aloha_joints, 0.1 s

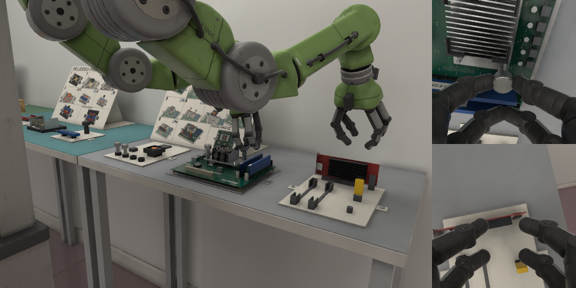R joints 18 -15 59 67 150 105 -130, 569 -336 1020, 42 -7 -90, -17 -99 0, 30, tips 18 -23 147, 18 23 147, -18 23 147, -18 -23 147. L joints -22 26 13 64 150 119 -9, 568 -47 954, 3 -21 -98, 99 14 0, 12, tips 18 12 145, 18 -16 145, -18 -3 145, -18 5 145. Torso joints 838. Base. Camera -232 -488 1192, 79 56 -25, 58 -82 1
[-0.384, 0.462, 0.219, 1.123, 2.615, 2.085, -0.151, 0.10, 0.018, 0.012, 0.145, 0.018, -0.016, 0.145, -0.018, -0.003, 0.145, -0.018, 0.005, 0.145, 0.307, -0.253, 1.038, 1.171, 2.622, 1.835, -2.276, 0.23, 0.018, -0.023, 0.147, 0.018, 0.023, 0.147, -0.018, 0.023, 0.147, -0.018, -0.023, 0.147, 0.838, 0.000, 0.000, 0.000]

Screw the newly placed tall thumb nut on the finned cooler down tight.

[-0.379, 0.492, 0.235, 1.052, 2.608, 2.143, -0.501, 0.00, 0.018, -0.027, 0.116, 0.018, 0.036, 0.101, -0.018, 0.046, 0.093, -0.018, -0.043, 0.097, 0.308, -0.254, 1.038, 1.172, 2.623, 1.834, -2.277, 0.24, 0.018, -0.023, 0.146, 0.018, 0.024, 0.147, -0.018, 0.024, 0.147, -0.018, -0.024, 0.147, 0.838, 0.000, 0.000, 0.000]
